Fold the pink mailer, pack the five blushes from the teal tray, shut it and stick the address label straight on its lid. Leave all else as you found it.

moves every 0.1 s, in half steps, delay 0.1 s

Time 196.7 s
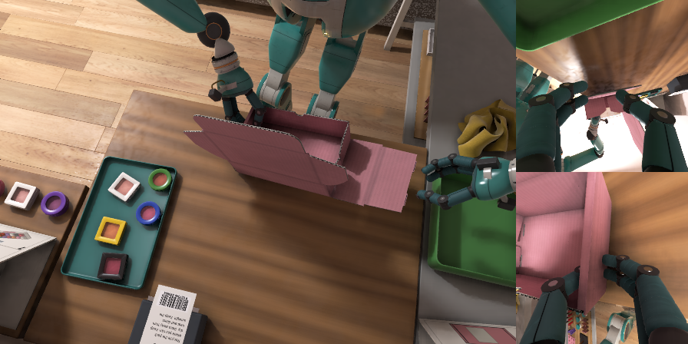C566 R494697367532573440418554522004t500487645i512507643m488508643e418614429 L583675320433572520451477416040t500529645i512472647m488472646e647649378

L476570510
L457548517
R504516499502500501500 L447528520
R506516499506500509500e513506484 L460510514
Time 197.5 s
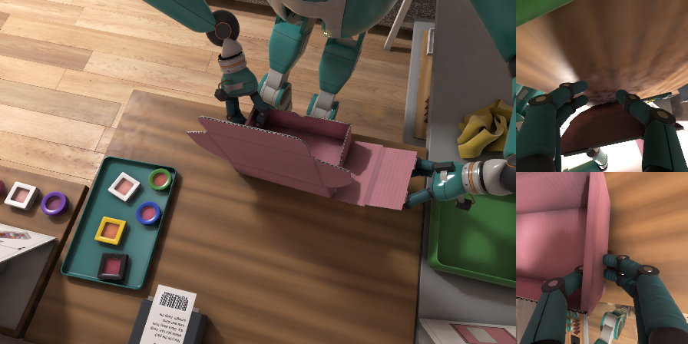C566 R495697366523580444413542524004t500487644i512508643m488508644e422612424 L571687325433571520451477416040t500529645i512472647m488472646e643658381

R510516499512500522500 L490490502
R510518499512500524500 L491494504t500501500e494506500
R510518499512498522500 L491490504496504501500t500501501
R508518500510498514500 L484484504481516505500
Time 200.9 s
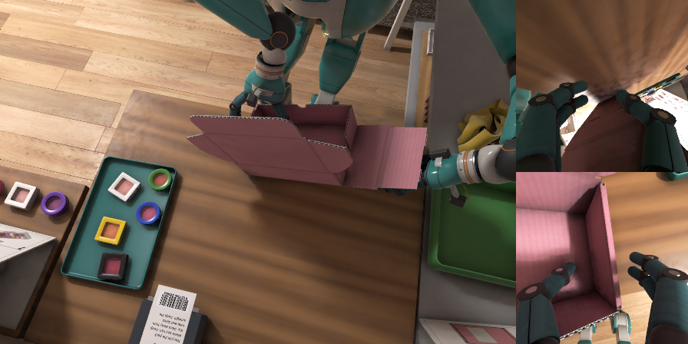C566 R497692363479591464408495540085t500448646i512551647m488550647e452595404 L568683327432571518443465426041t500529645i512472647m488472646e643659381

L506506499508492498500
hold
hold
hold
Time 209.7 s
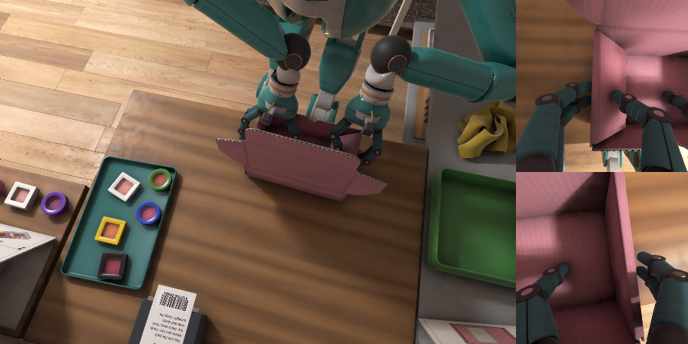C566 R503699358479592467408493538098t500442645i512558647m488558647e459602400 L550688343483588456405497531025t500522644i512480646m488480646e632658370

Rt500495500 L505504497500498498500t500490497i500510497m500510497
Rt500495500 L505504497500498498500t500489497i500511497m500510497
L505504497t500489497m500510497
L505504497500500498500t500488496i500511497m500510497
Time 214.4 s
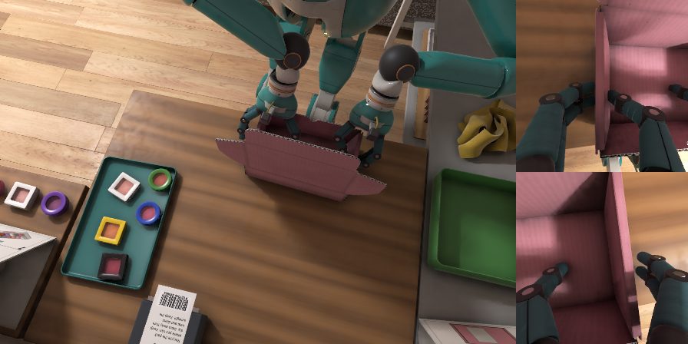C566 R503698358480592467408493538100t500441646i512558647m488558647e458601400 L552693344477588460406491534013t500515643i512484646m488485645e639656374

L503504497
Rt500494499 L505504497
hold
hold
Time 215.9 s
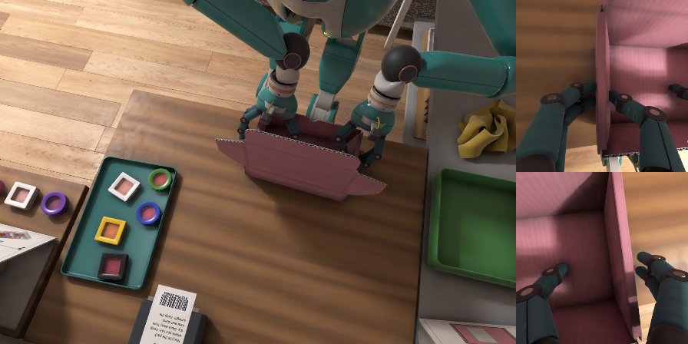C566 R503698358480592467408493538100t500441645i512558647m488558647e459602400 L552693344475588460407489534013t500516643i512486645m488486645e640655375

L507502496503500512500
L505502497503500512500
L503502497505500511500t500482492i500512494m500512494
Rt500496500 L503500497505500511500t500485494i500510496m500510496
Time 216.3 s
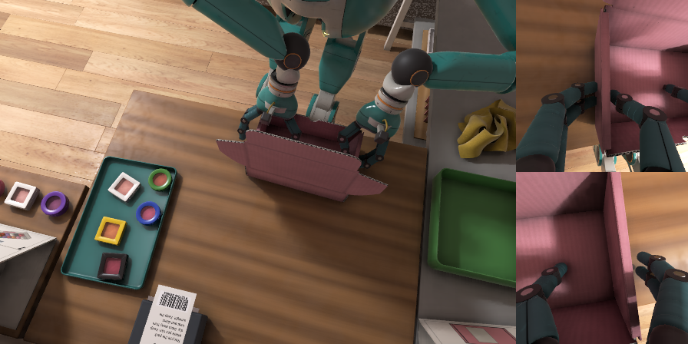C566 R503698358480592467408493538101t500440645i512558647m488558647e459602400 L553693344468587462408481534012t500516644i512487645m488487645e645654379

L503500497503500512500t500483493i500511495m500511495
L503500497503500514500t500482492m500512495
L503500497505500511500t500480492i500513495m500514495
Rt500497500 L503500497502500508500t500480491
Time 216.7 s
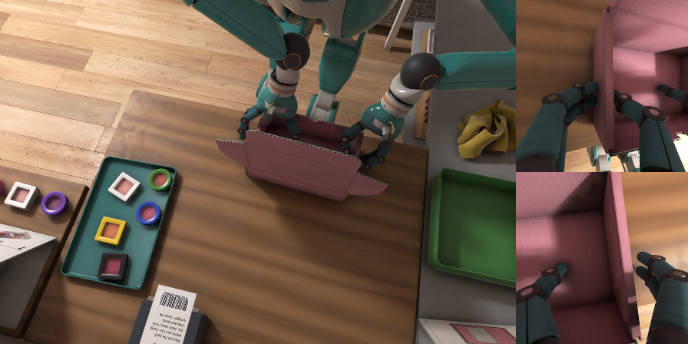C566 R503698358480592467408493538101t500440645i512558647m488558647e459602400 L553693344460585465410472534012t500516644i512488645m488487644e649653382

hold
hold
hold
Rt500498500
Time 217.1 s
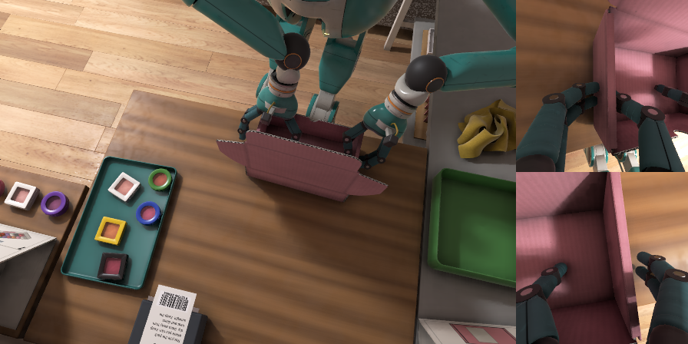C566 R503698358480592467408493538101t500440645i512558647m488558647e459602400 L553693344458584466411469534010t500515644i512489645m488487645e650652384

hold
Rt500498501
Rt500499501
hold
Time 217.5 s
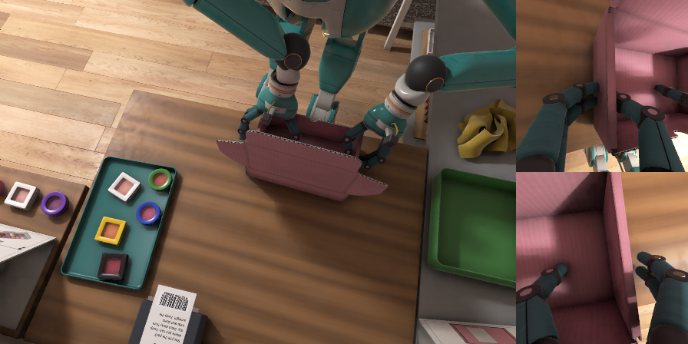C566 R503698358480592467408493538101t500440645i512558647m488558647e459602400 L553693344458584466411469534010t500515644i512489645m488487645e650652384

hold
L500500498t500491496i500506498m500507498
Lt500501500i500501500m500501500
L498500499t500502500i500499500m500499500
Lt500502500i500497500m500497500
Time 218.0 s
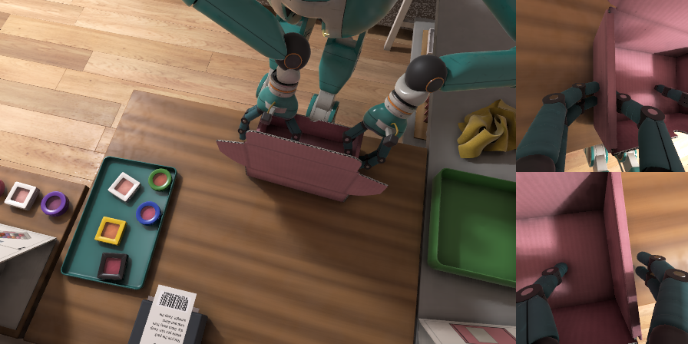C566 R503698358480592467408493538100t500440645i512558647m488558647e459602400 L553693344458584466411469534011t500516644i512489645m488487645e650652384

hold
Rt500499501
L500504500500498494500
L498508500498496482500
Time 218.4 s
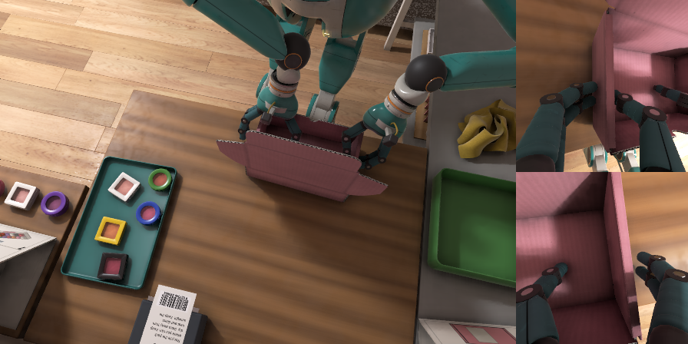C566 R503698358480592467408493538100t500440646i512558647m488558647e459602400 L553692344457584466411469534016t500517644i512485645m488484645e650652384

Rt500499500 L496510499494496475500
L495510497493496473500i500499500
L496512499495496472500
L496512499495496470500i500499500
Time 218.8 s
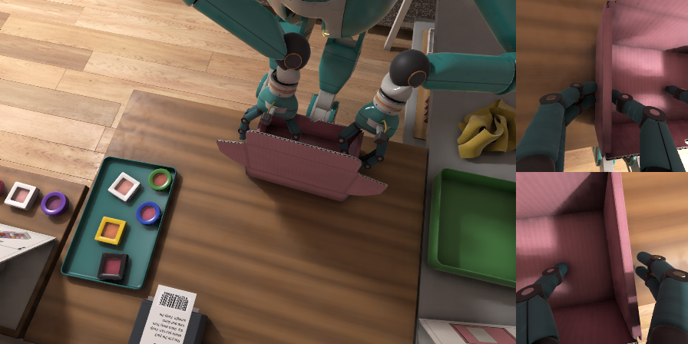C566 R504698358480592467408494538100t500440645i512558647m488558647e459602400 L553694344472588461406484532016t500517644i512485645m488484645e642655377

L496508499494498477500
hold
hold
Rt500500501
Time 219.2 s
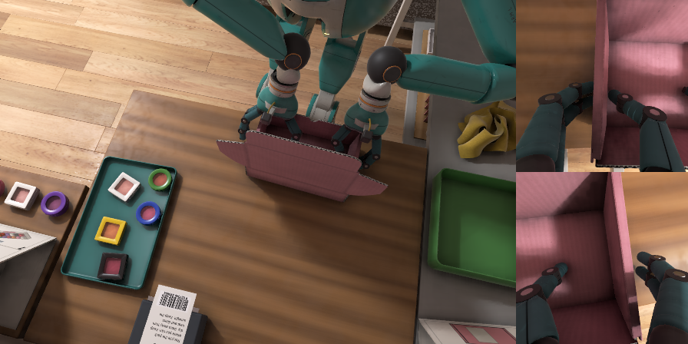C566 R503698358480592467408493538100t500440645i512558647m488558647e459602400 L552696344487590458405500530017t500517644i512484645m488484645e634658371

hold
Lt500497501i500502501m500502501
L501502498
Lt500497501i500503501m500502501
Lt500501500i500504500m500504500
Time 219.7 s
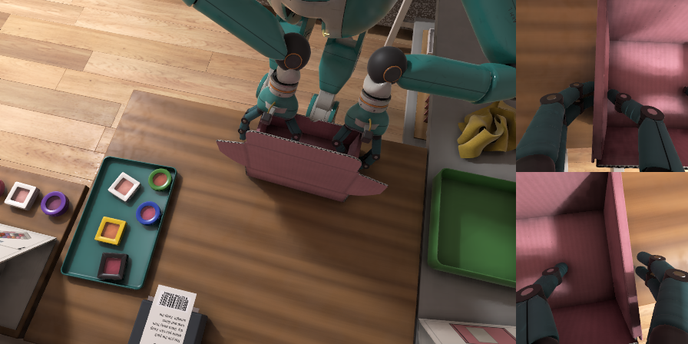C566 R504698358480592467408494538100t500441645i512558647m488558647e459602400 L552696344486590458405500530014t500516645i512485646m488485646e634658371

Li500499500m500504500
L501502498t500495498i500503499m500502499
Lt500485494i500509496m500507497
Lt500477490i500516494m500514494
L503502497502500501500t500477489i500517493m500516493
L503500497503502505500i500517493m500516493
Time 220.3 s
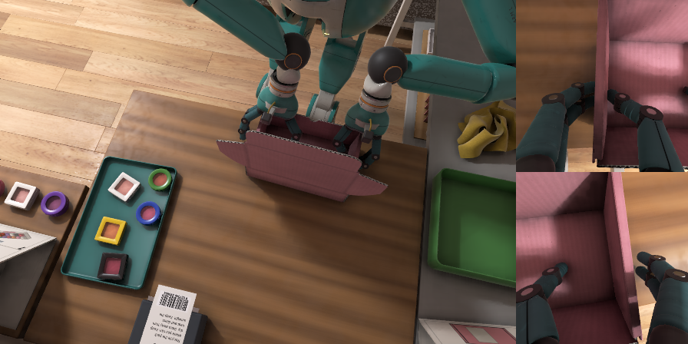C566 R504698358480592467408494538100t500441645i512558647m488558647e459602400 L552696344486590458405500530009t500513645i512487646m488487646e634658372

L503498497502504510500t500483491i500517493m500516493
L503498497503506512500
L503498497503506512500
L503498497502506510500
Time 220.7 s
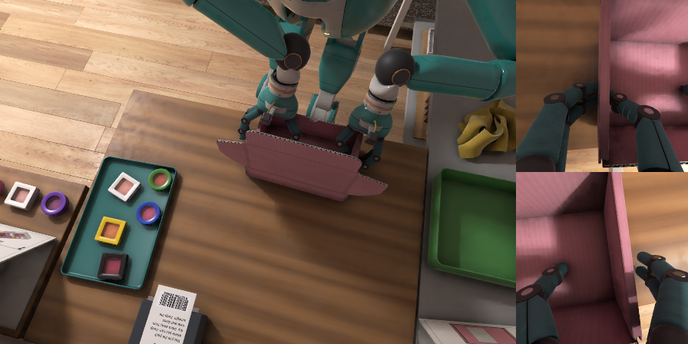C566 R504698358480592467408494538100t500441646i512558647m488558647e459602400 L553696344480590460406494533004t500510644i512489646m488489645e638656374

L503496497504506509500
L503496497505506511500
Rt500500501 L503496497503506512500
L503496497503506512500
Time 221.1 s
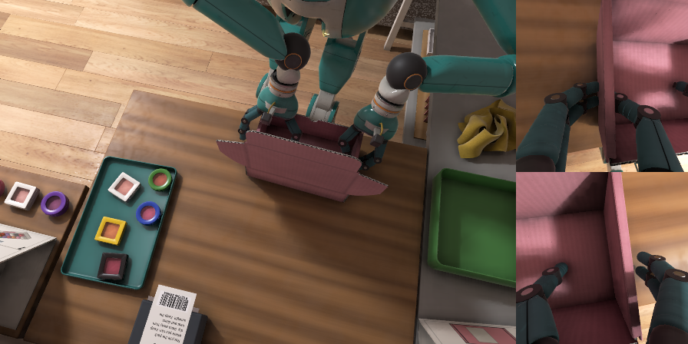C566 R504698358480592467408494538100t500441646i512558647m488558647e459602400 L553695344472589464408486536004t500511644i512490646m488490645e643653377

L503494497502504510500
Lt500480489i500515493m500513494
hold
Rt500501500
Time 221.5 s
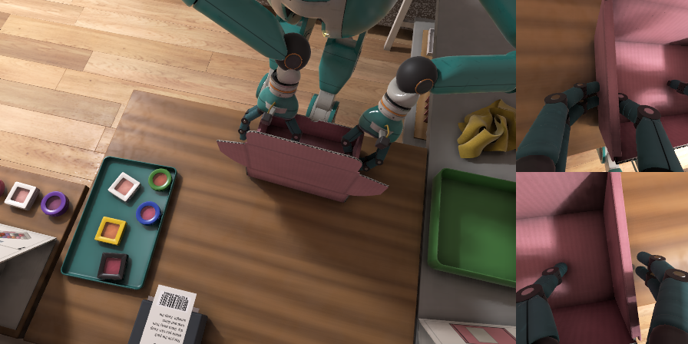C566 R504698358480592467408494538101t500440646i512558647m488558647e459602400 L554695343466588466410480539004t500511645i512490645m488490645e647651379

Rt500502500
hold
Rt500502501
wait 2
L498500500499498496500
Rt500503502 L498502500498496492500
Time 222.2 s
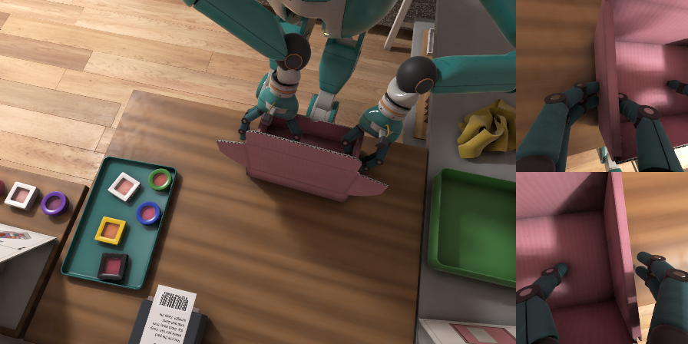C566 R504698358480592467408494538101t500440645i512558647m488558647e459602400 L554695343466588466410480538004t500511645i512490645m488490645e647651379

L498504500498496490500
L498506500497494488500
L498508500497494488500
Rt500503501 L500510500498496490500
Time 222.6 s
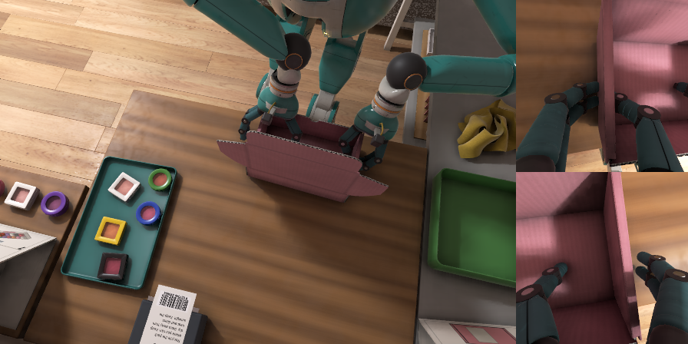C566 R504698358480592466408494538100t500440646i512558647m488558647e459602400 L553696343475589462407489535004t500511644i512490645m488490645e643654376

L500510500
L500510500501498498500
hold
Rt500503501
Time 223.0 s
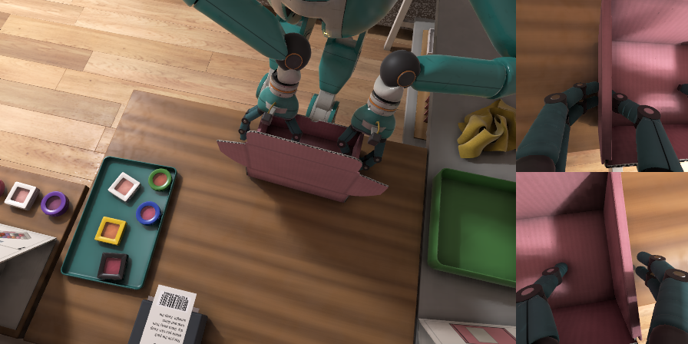C566 R504698358480592466408494538100t500440646i512558647m488558647e459602400 L553696343478589460406492533004t500510644i512490645m488490645e640655375

hold
Rt500504501
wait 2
R497482503506498507500
R500440500505496505500e500450508
R509398487500490494500t500501500e483424521
R513392486499484486500t500498499
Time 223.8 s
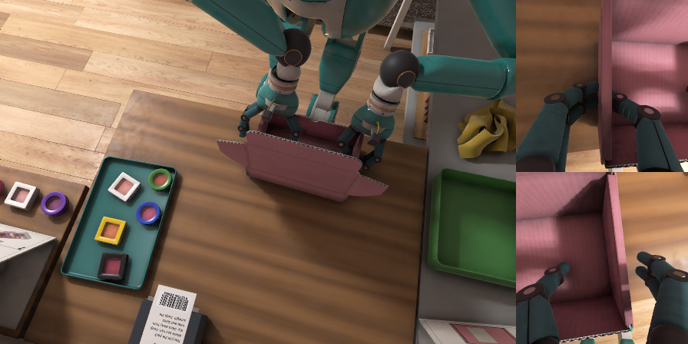C566 R504693358480592468407493537097t500444646i512558647m488558647e458597401 L553696343478589460406492533004t500510644i512490645m488490645e640655375

R510434491499488488500t500497499
R503478495
R501500498
hold
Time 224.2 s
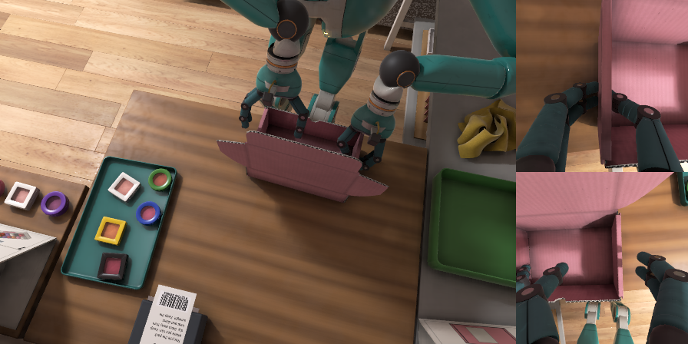C566 R506678356490593466404500530099t500441646i512558647m488558647e453588405 L553696343478589460406492533004t500510644i512490645m488490645e640655375

R503500497500504498500t500505500i500496500m500496500
R521496486499520482500t500513500i500488500m500488500
R542494477502538467500i500488500m500488500 Lt500482491m500514494
R551492473502546458500i500488500m500488500
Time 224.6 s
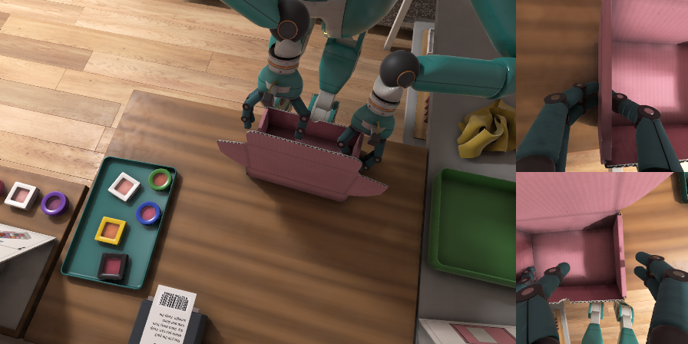C566 R508677355492594466407505535090t500447646i512553647m488553647e453589405 L553696343478589460406492533004t500510644i512490645m488490645e640655375

R553492472499546457500t500504500i500488500m500488500
R550492471499546457500t500503500i500488500m500488500
R550490471501548456500t500506500i500488500m500488500
R552492468502548458500t500508500i500488500m500488500
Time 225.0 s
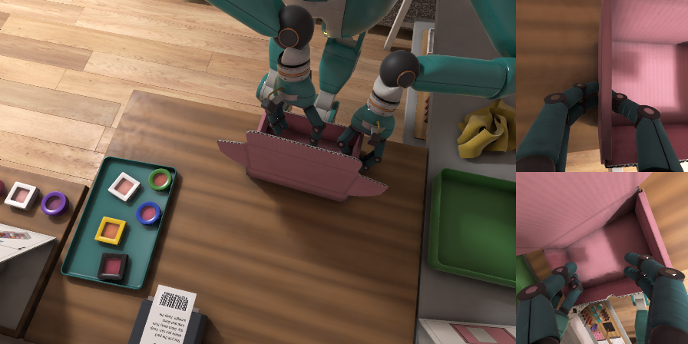C566 R520676349510593466430531564066t500455646i512538647m488538647e452595403 L553696343478589460406492533004t500510644i512490645m488490645e640655375

R551494466504546458500t500511500i500488500m500488500
R551498464508546457500t500512500i500488500m500488500e514532490
R550500463512546458500t500512500i500488500m500488500
R552502460514546459500t500512500i500495500m500493500
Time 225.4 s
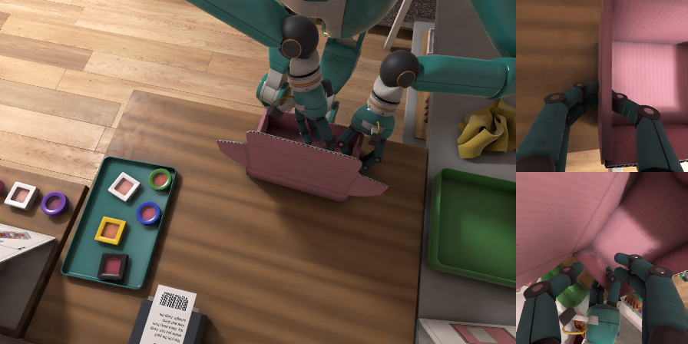C566 R531674342526589462469545584041t500466646i512524647m488524647e454602402 L553696343478589460406492533004t500510644i512490645m488490645e640655375

R549504457514546459500t500512500i500494500m500495500
R549506457516544457500t500506500i500499500m500499500
R549508459515542461500t500505498i500492498m500493498
R542518469510528475500t500504500i500498500m500498500
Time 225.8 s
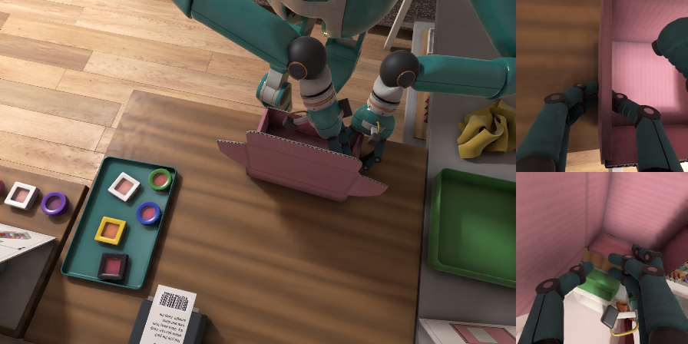C566 R542674333540583461512537592019t500480646i512516647m488516647e460611399 L553696343478589460406492533004t500510644i512490645m488490645e640655375

R533522483503512489500t500505499i500496499m500497499
R517518494t500512496i500492497m500493497
Rt500501500i500499500m500499500
Rt500504499i500497499m500496499
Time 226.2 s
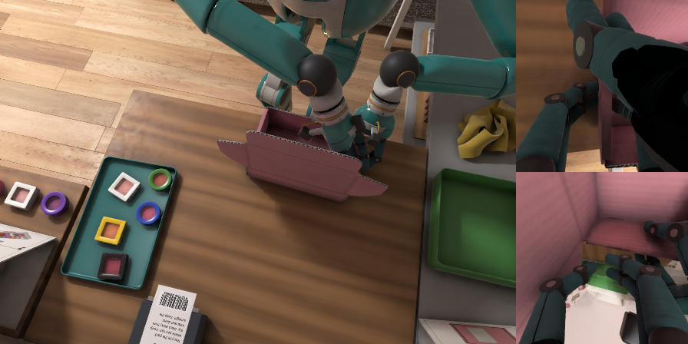C566 R550678329544580459529530591007t500487644i512511645m488512645e466617398 L553696343478589460406492533004t500510644i512490645m488490645e640655375

Rt500496503i500505502m500504502
Rt500497502
hold
hold
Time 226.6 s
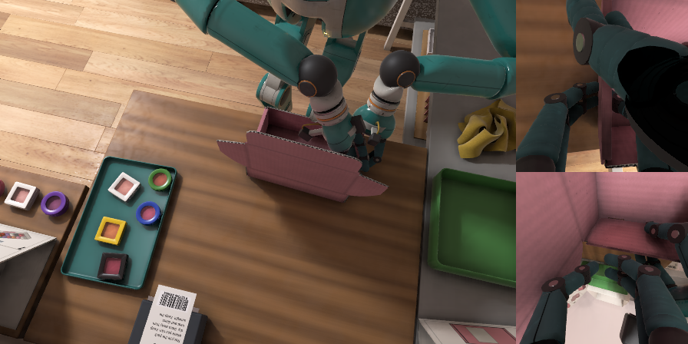C566 R550678329544580459528531591009t500486645i512512646m488512646e466617398 L553696343478589460406492533004t500510644i512490645m488490645e640655375

hold
R500500498
R499500496
hold
hold
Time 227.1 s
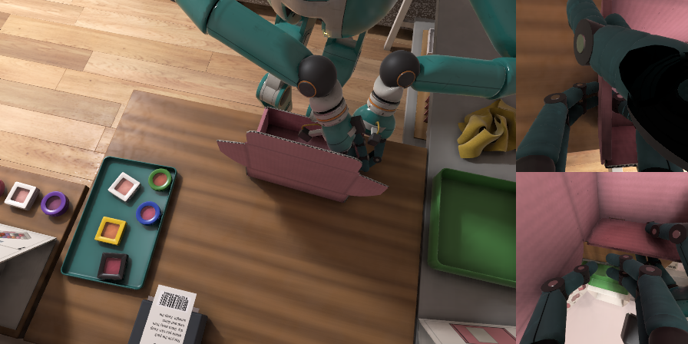C566 R549678329544580459528531591011t500485646i512514647m488513646e466617398 L553696343478589460406492533004t500510644i512490645m488490645e640655375

hold
R500504500
R500508500
R500512500
R500512500
R500512498
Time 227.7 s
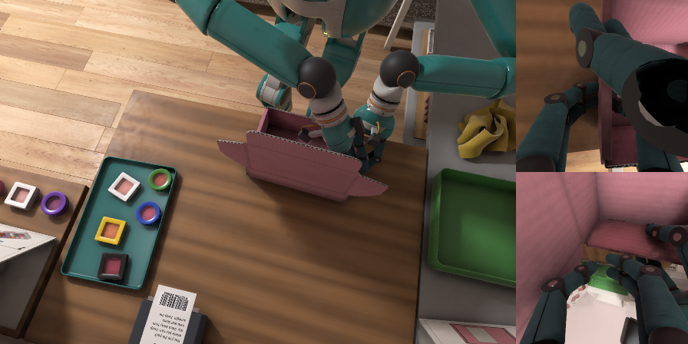C566 R549679329544580459528531591011t500485646i512514647m488513646e466618398 L553696343478589460406492533004t500510644i512490645m488490645e640655375

R500512498
R500512500502500500500
R498516499
R497518497i500503501
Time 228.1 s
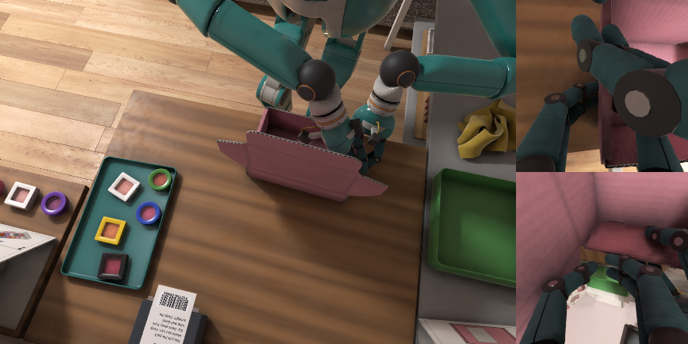C566 R550681329545580459528531591010t500485646i512512645m488513646e467619398 L553696343478589460406492533004t500510644i512490645m488490645e640655375

R497520497i500505502
R495522497502502500500i500506503
R495526495i500508504
R495528495i500510505
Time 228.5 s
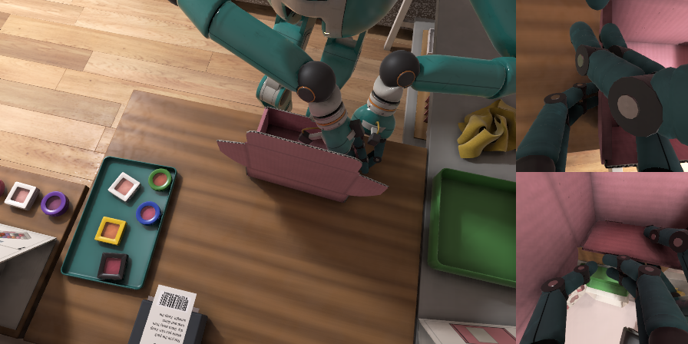C566 R550682329545580460529530591009t500485646i512508643m488513646e467620398 L553696343478589460406492533004t500511644i512490645m488490645e640655375

R494530493i500512506
R492530494i500514507
Ri500516508
Ri500518508
Ri500520509 Li500516492
Ri500521509
Ri500523509
R493524496t500494500i500530508m500506500
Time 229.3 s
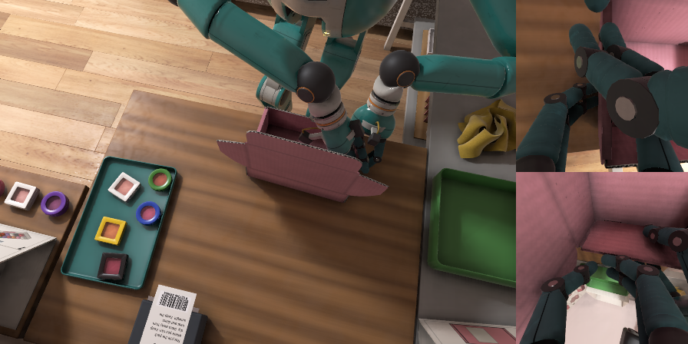C566 R550682329546579460529529591008t500485646i512507643m488513646e467620398 L553696343478589460406492533004t500511644i512490645m488490645e640655375

R493504498t500486500i500542506m500515500
R487484507505504505500t500479500i500555502m500522500 L502506500
R473468532513512509500t500475499i500557499m500524500
R453462551520520514500t500481499i500552492m500517500
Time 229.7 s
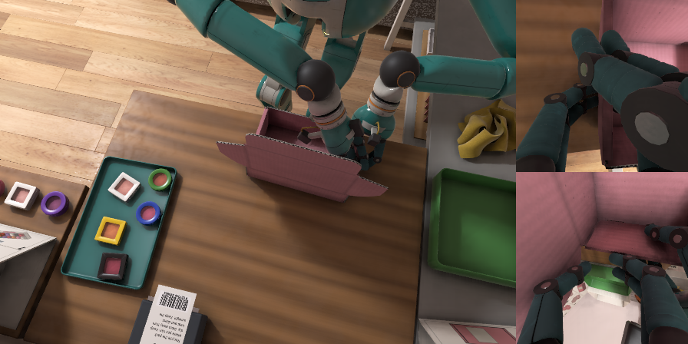C566 R549679329544580460530529591037t500472646i512526648m488526647e466618398 L553696343478589461406492533004t500511644i512490645m488490645e640655375

R442456558523526517500t500491500i500511497 L500504500
R433462560525530516500i500490500e466434511 L499504496
R416480552523534511500i500484501e449452519 L492504485502498500500
R397492541521538503500i500484501e433472529 L486504477
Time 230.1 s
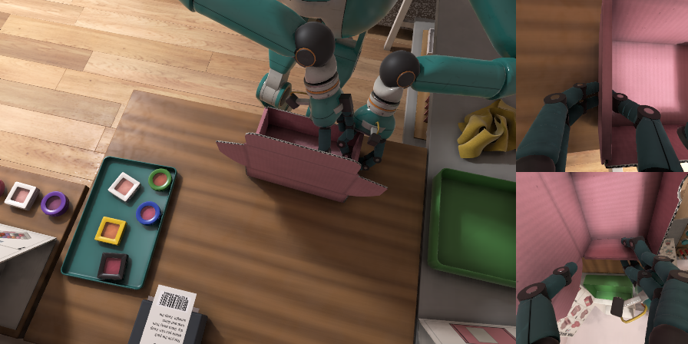C566 R537671341528590466544519588079t500455646i512561645m488543647e458606400 L553696343478589460406492534004t500511644i512490645m488490645e640655375

R389498536518540499500i500490501 L481504474500496500500
R389500536518540499500i500494501 L481504474500496500500
R391502536519540501500i500497500 L483504473500496500500
R391500536517540502500 L482506471500496500500
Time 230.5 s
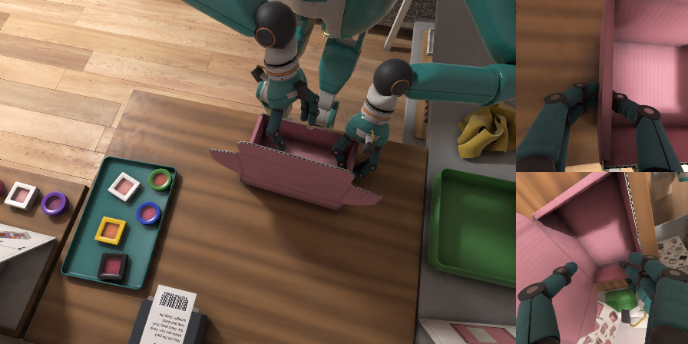C566 R514670349518594472568509573072t500455646i512545647m488543647e443601407 L550696338479589460405492531004t500511644i512490645m488490645e635656372

R391500536516540500500 L482506471500496500500
R389502536518540499500 L483506473501494498500
R391502536518540499500e445486553 L481506474
R393504535516542500500 L481506472500496500500
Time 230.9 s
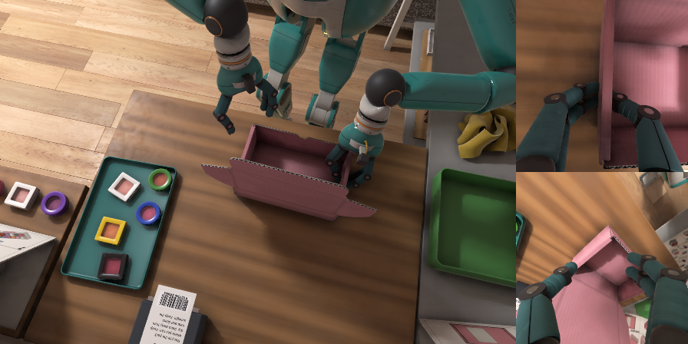C566 R490669358511597479586501550071t500455646i512543646m488543647e429599418 L546696332481589460404492528004t500511644i512490645m488490645e630658368

R394508537515546500500 L482506471500496500500
R395512541512550499500 L482506471500496500500
R395516541510552499500 L482506471500496500500
R395520543510554499500 L483506473500494500500
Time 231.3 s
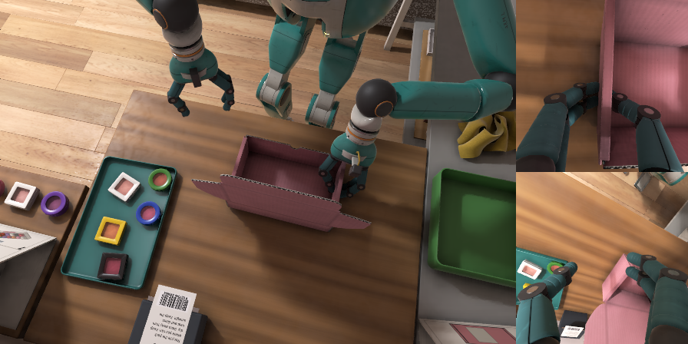C566 R467671366506599487598497518071t500455646i512543646m488543647e418597431 L542696326482589459404492526004t500511644i512490645m488490645e625658365

R395522543510556499500e466498562 L483506473e474510494
R395522543508558500500e471494563 L482506471500496500500
R395522543508560500500 L482506471500496500500
R397522542508558498500 L483506473500496500500
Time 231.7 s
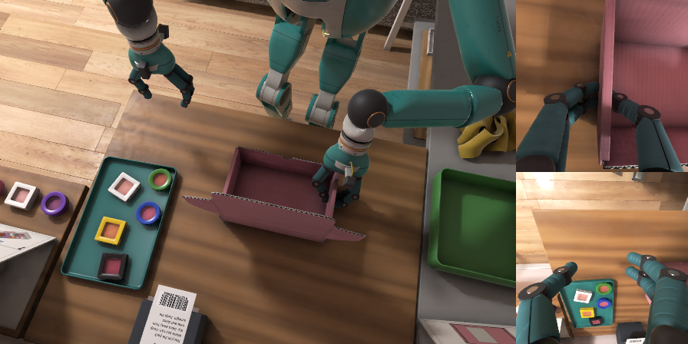C566 R445675376502600491597496476071t500455646i512543646m488543647e410597445 L538696320483589459403492523004t500511644i512490645m488490645e619659363

R397524542508558498500 L483506473500496500500
R395522543508558500500 L481508472500496500500
R396522545510558499500 L481506472500496500500
R409520540508552498500 L485506475502496500500
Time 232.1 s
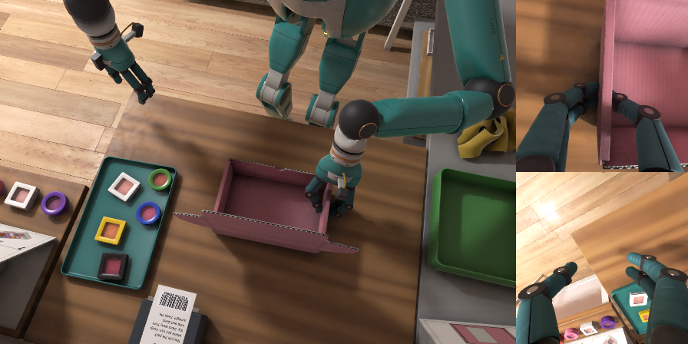C566 R422680386500600497578498437071t500455646i512543646m488543647e406598457 L534695314484589458402492520004t500511644i512490645m488490645e614659361

R448512521504530499500 L492508485i500515494
R485504506 L499508496500498500500
hold
hold
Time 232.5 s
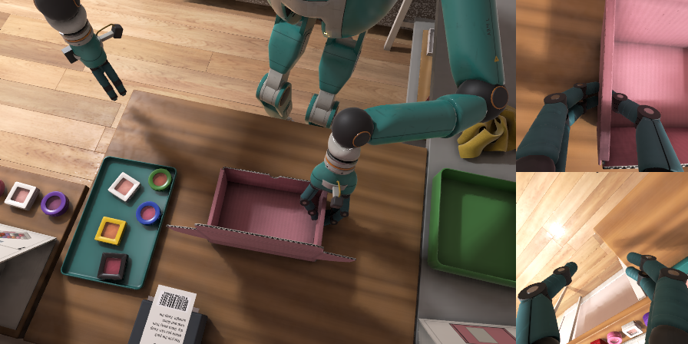C566 R410682391501600500560499420071t500455646i512543646m488543647e405599462 L532695311485589458402492518004t500511644i512490645m488490645e610659359

L500500500
hold
hold
hold
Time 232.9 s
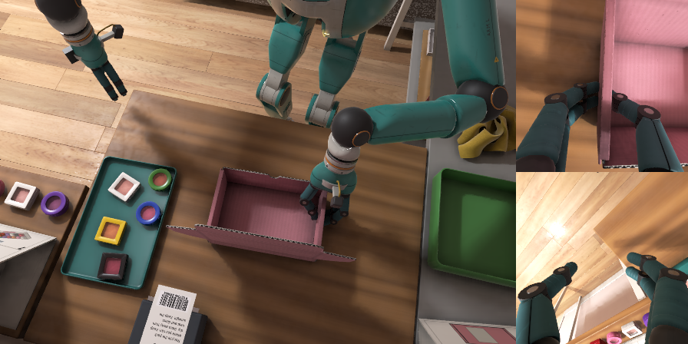C566 R410682391501600500560500420071t500455646i512543646m488543647e405599462 L532695311485590458402492518004t500511644i512490645m488490645e610659359

Lt500486493i500511495m500511495
L500504500t500495498i500504499m500504499
L500506500t500501500i500499500m500499500
Lt500502500i500498500m500498500
Lt500503500i500497500m500497500
Lt500504500i500496500m500496500
